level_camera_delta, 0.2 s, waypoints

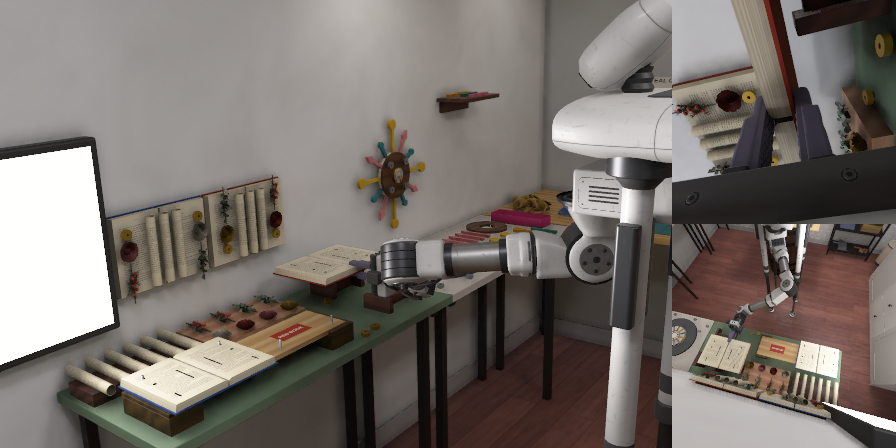R 21 599 1849, -76 0 65, 0 100 0, 18. Base. Camera 723, -1 25 97, 100 5 0

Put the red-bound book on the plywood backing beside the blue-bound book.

R483501438501499501482 B500500500
